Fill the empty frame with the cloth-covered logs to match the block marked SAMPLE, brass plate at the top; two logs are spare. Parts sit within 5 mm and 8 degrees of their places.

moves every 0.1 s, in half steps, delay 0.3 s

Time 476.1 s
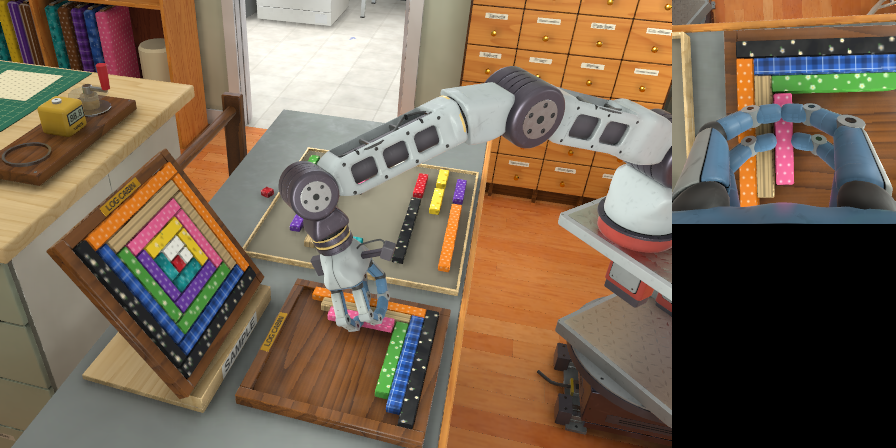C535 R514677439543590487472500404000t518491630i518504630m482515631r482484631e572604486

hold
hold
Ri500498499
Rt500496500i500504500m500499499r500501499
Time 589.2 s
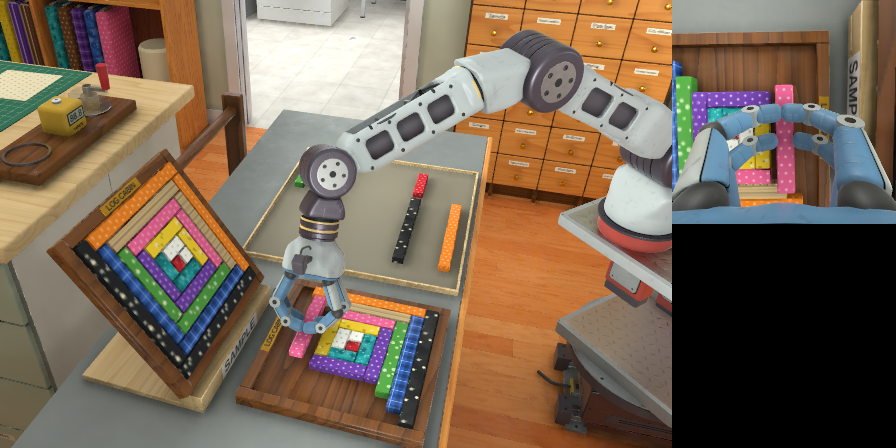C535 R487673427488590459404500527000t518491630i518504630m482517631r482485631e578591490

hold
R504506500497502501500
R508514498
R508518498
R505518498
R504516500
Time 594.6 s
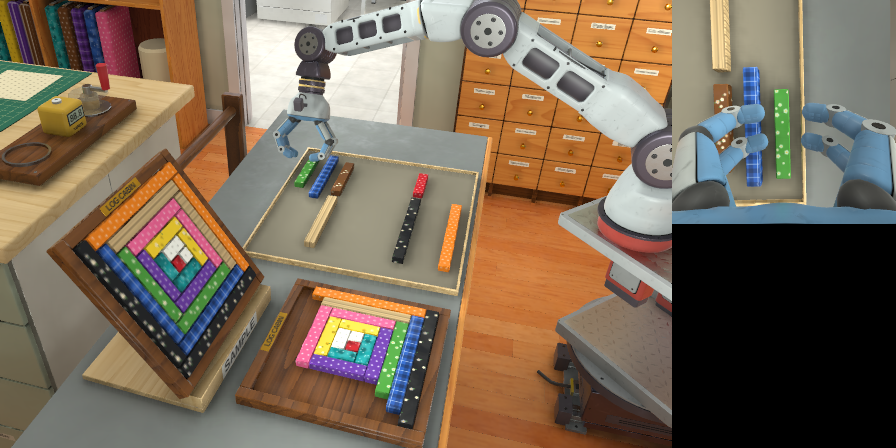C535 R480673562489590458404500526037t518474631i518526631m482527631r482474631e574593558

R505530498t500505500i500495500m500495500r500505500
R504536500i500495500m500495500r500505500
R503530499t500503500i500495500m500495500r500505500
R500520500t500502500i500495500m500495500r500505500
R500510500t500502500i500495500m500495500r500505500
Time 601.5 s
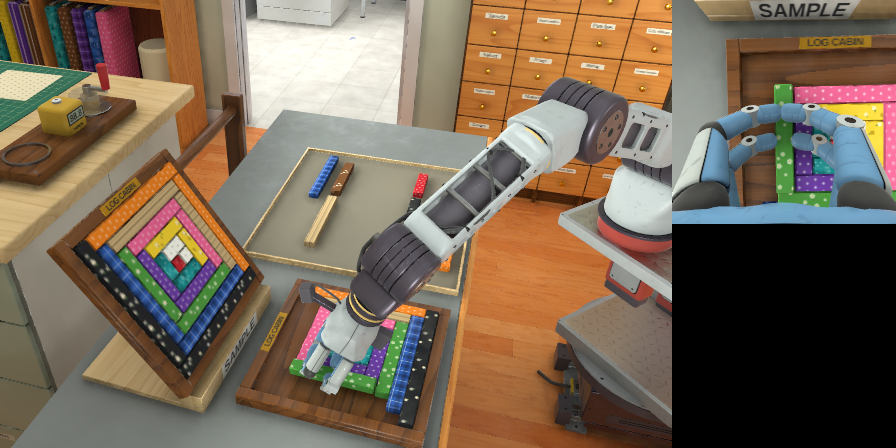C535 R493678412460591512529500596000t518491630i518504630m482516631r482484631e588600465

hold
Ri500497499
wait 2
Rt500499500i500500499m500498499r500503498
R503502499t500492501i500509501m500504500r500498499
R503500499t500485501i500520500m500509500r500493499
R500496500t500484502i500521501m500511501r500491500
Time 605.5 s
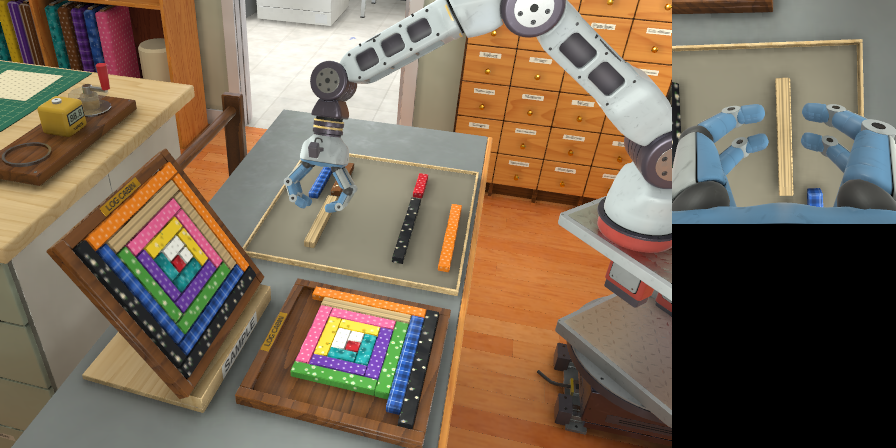C535 R490673511489590458404500526036t518474630i518526631m482527631r482474631e582575532

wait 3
R501516503t500503500i500496500m500496500r500504500
R503532504t500505500i500495500m500495500r500505500
R503538504i500495500m500495500r500505500
R502530501t500503500i500495500m500495500r500505500
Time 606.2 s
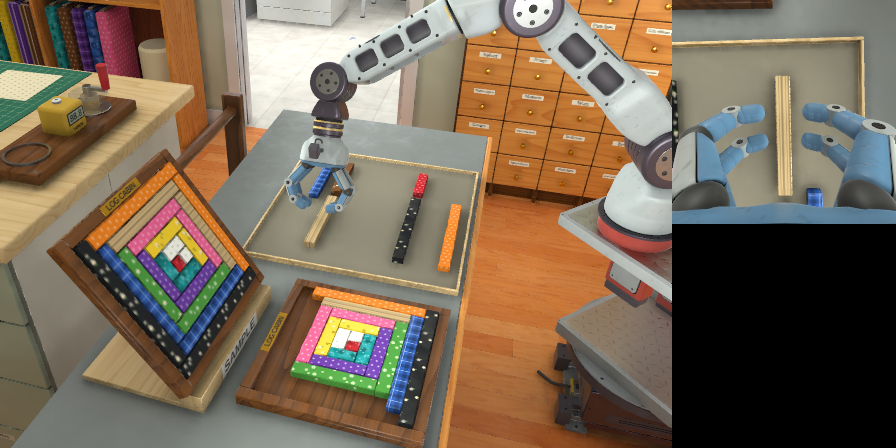C535 R490673511489590458404500526036t518474630i518526631m482527631r482474631e582575533

R500518500t500502500i500495500m500495500r500505500
R500510500t500502500i500495500m500495500r500505500
R500502500t500503500i500495500m500495500r500505500
Rt500504500i500495500m500495500r500505500
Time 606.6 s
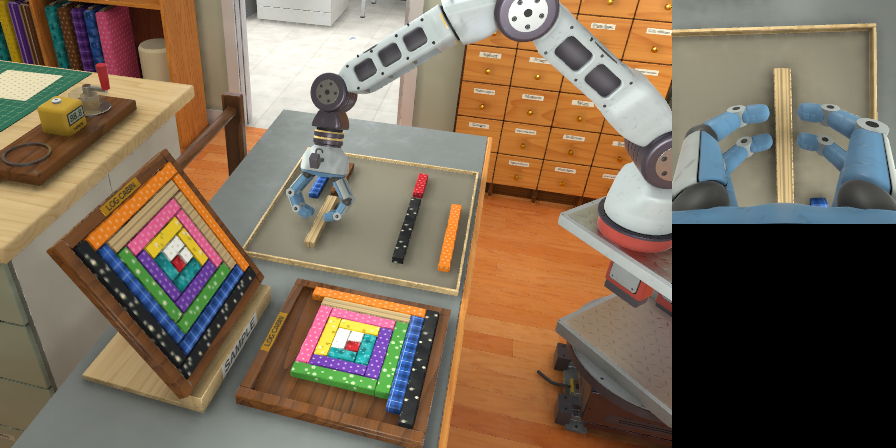C535 R490680512489590458404500527026t518479630i518521631m482521631r482479631e580577533

Rt500504500i500495500m500495500r500499500
Rt500504500i500495500m500500499r500499500
Rt500504500i500495500m500500499r500500499
Rt500504500i500495499
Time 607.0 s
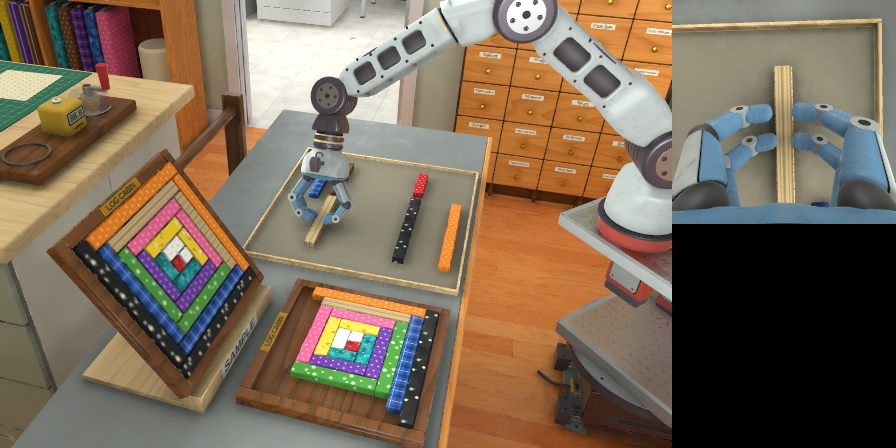C535 R490681512489590458404500526015t518483631i518514631m482516631r482484631e579577533

Rt500504500i500494500
Rt500504500i500495500
Rt500504500
Rt500504500
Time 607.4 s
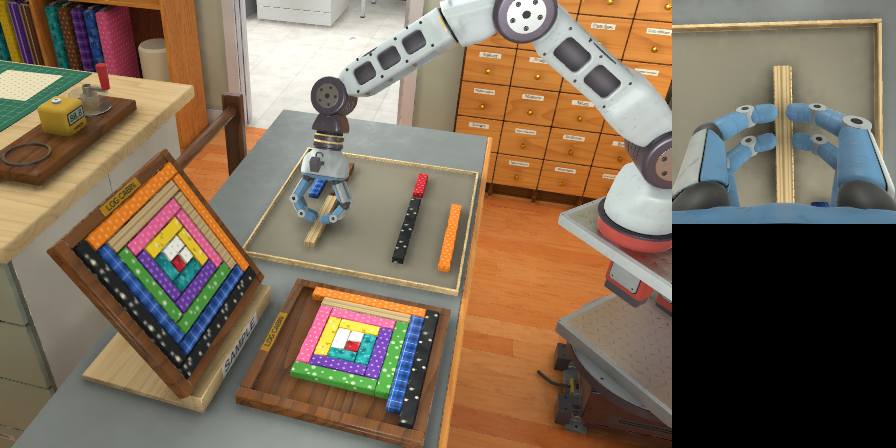C535 R490681512489590458404500526006t518487631i518509631m482516631r482483631e579578533

Rt500504500
Rt500504499
Rt500500499i500497498m500498499r500502499
Rt500500498i500495497m500497498r500504498
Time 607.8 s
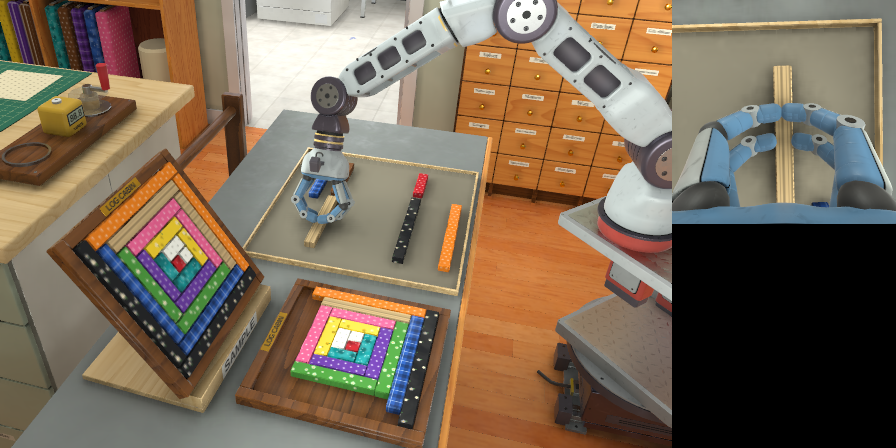C535 R490681512489590458404500526000t518491631i518505631m482516631r482483631e579578533

R500498500t500501498m500496498
R500490500
R499478497i500496498m500496499
R498462483
R495450463
R492454432m500496498
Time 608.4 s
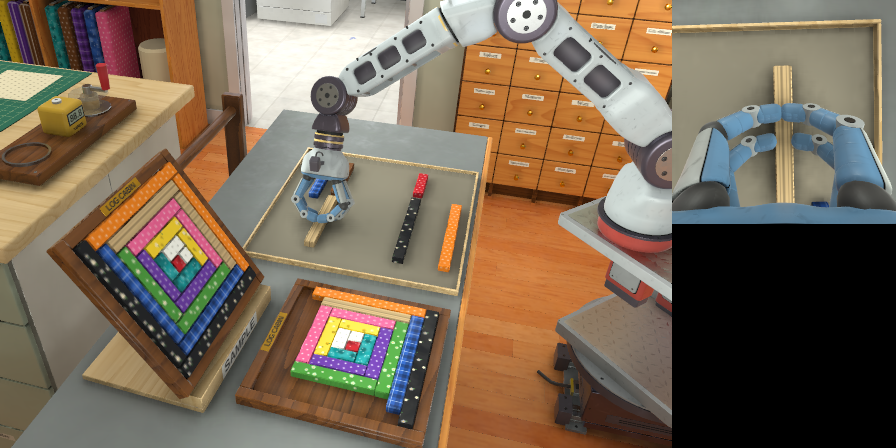C535 R490680512489590458404500527000t518492630i518504631m482516630r482484631e580577533

R489468407
R489482391
R488490389499502502500i500497498
R487496388
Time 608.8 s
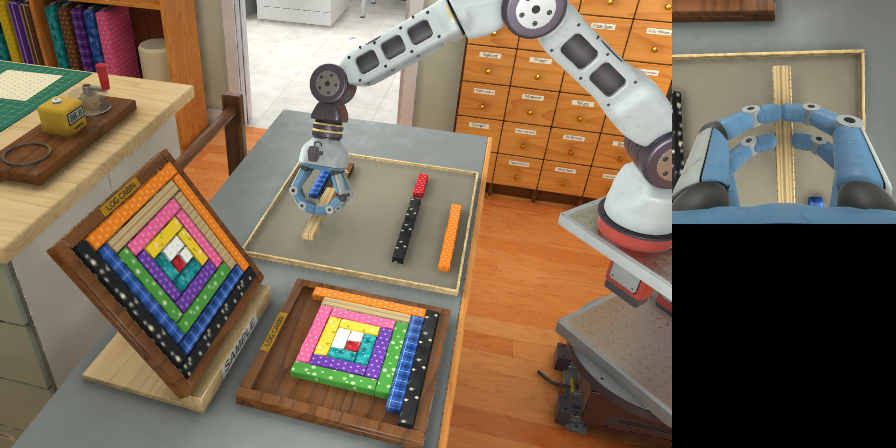C535 R489672505489590458404500527000t518492630i518504631m482515631r482484631e582574529

R487500388t500501499
R487500388
R487500388
R488500389
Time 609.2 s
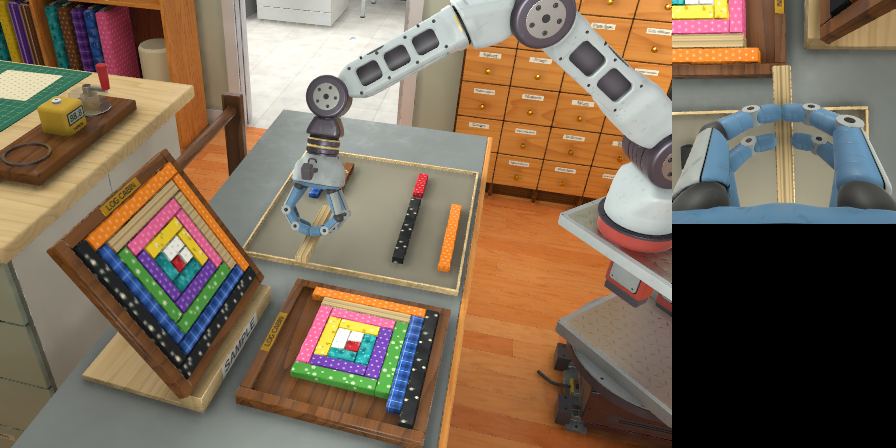C535 R487669479488590458404500527000t518492630i518504631m482515631r482484631e581577516

R488500389
R487502388
R486504389499502502500
R489508400
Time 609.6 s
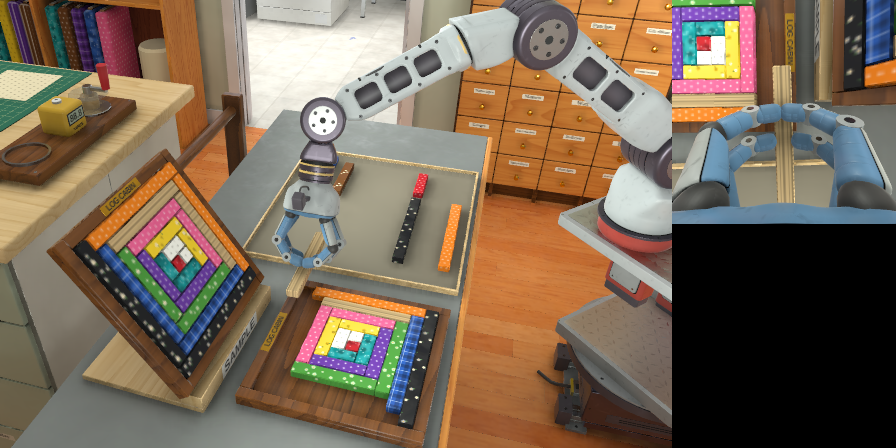C535 R485669459488590458404500527000t518491630i518504630m482515631r482484631e579581507

R492510416
R492516443i500498498
R495514468
R498510487
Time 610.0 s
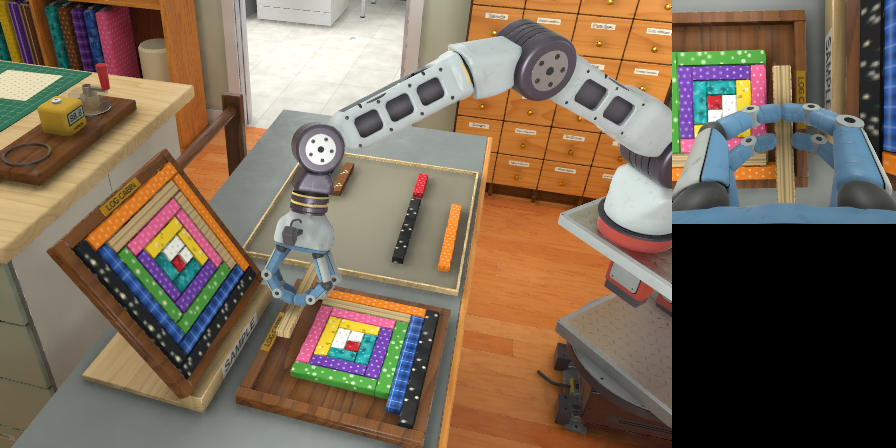C535 R483670437488590458404500528000t518491630i518504630m482515631r482484631e576590496

R499506493
hold
hold
hold
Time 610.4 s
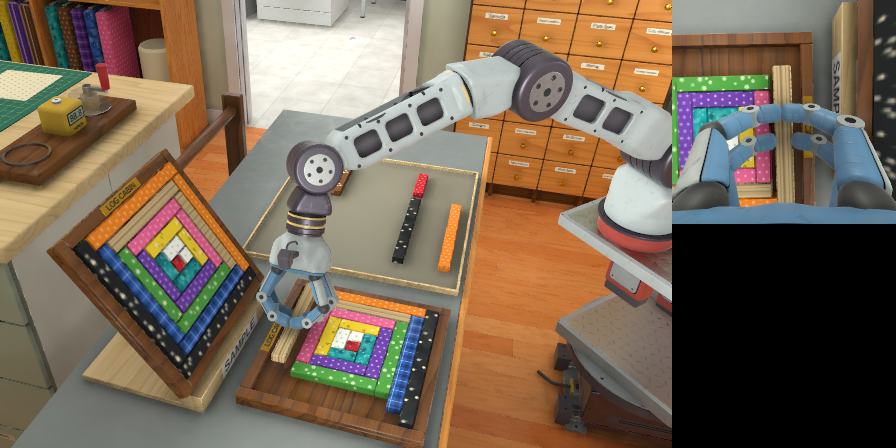C535 R482673429487590458404500528000t518491630i518504630m482515631r482484631e575595491

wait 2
R504508500501502498500
R506516501
R507522499
R504520500
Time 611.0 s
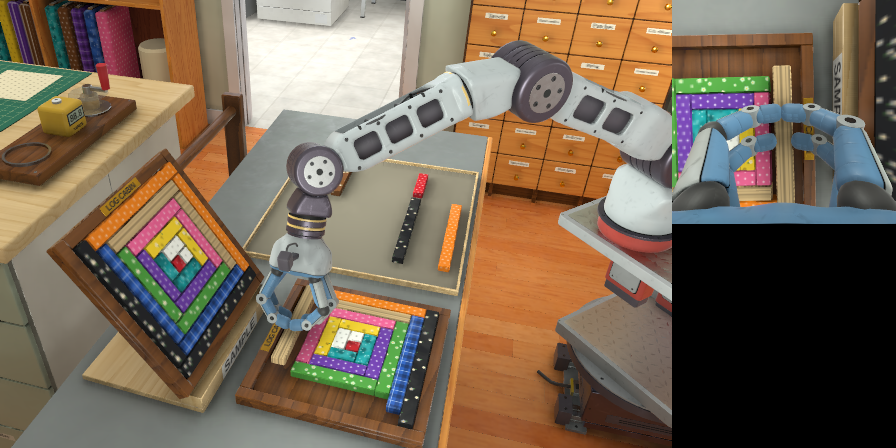C535 R482673429487590458404500528000t518491630i518504630m482515631r482484631e575595491

R504514500
R504508502
R507504504t500501499
R507504504
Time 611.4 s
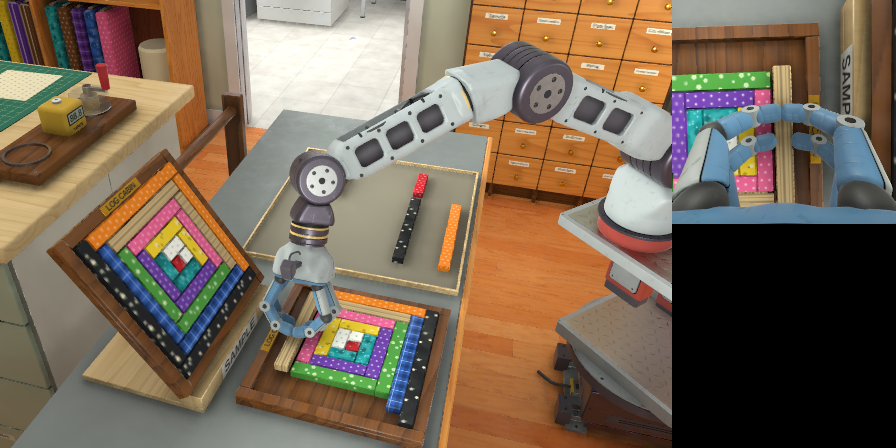C535 R483677429488590458404500529000t518491630i518504630m482515631r482484631e575596491

hold
hold
R502502501
hold
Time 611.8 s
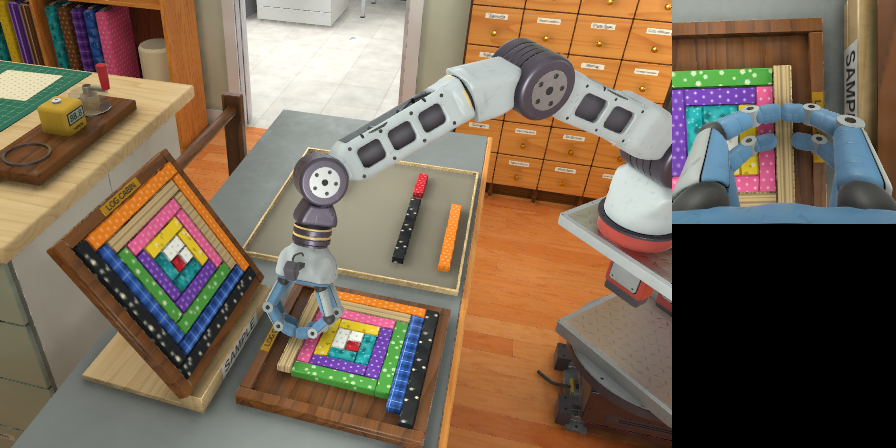C535 R484678429488590458404500529000t518491630i518504630m482516631r482484630e575594491

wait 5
Rt500499500i500500499m500497498r500502499
R501500503t500492501i500510501m500502499r500497500
Rt500485501i500520501m500508499r500491500
R502496501t500483502i500521501m500510500r500490501
R502486501t500489501
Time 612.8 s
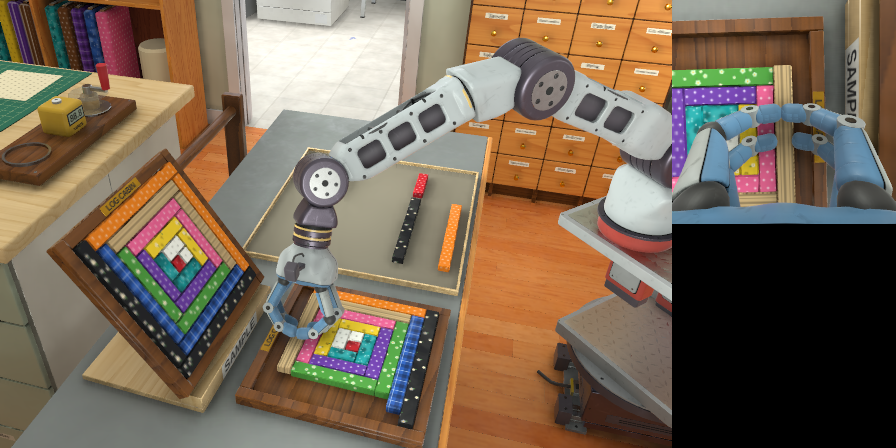C535 R484678429488590458404500529001t518489630i518506630m482516631r482484630e575594491

R501474507r500496500
R501464532t500499500
R503460561t500501499i500500499
R505466590i500499500
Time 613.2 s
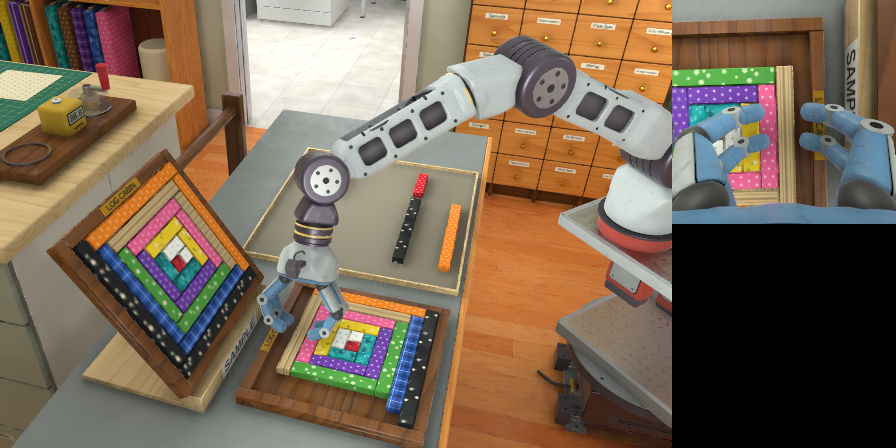C535 R484676430488590458404500529037t518473632i518526631m482525631r482475631e576593491

R506478609
R508488618498500499500
R508494618
R508498618497498501500
